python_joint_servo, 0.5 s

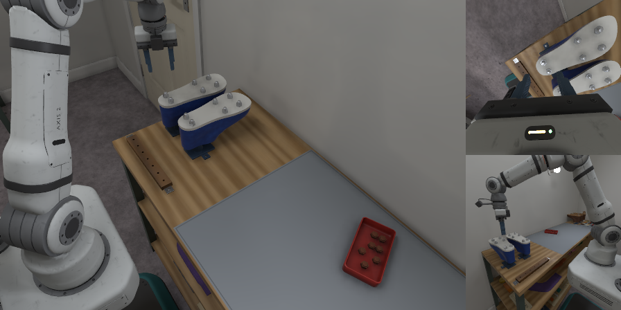R joints -40 26 89 0 65 154, 487 363 252, 0 0 -100, 92 -40 0, 55. Torso joints 441. Base. Camera 148 -484 810, 40 55 -73, 82 -57 2
arm.servo_j([-0.704, 0.452, 1.547, 0.001, 1.143, 2.682])
arm.gripper.move(0.055)
torso.move(0.441)
base.move(0.000, 0.000, 0.000)

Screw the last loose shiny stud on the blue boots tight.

finish()
